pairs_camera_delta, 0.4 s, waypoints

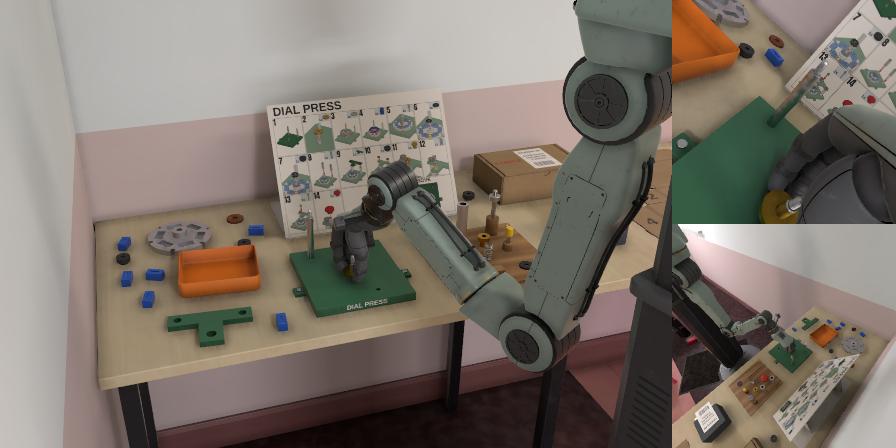R 32 88 1468, 1 88 47, -40 -43 81, 31, tips 20 30 148, 31 80 150, 8 80 150, -14 52 67. Base. Camera 1588, -1 -88 -47

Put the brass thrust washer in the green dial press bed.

position x=+0 y=+0 z=+0 rotation rx=+0.1 ry=+0.0 rz=-0.1 grip=+1 thumb thumb_x=+0 thumb_y=-1 thumb_z=+0 index index_x=+0 index_y=+1 index_z=+0 middle middle_x=+0 middle_y=+1 middle_z=+0 ring ring_x=+0 ring_y=+0 ring_z=+0
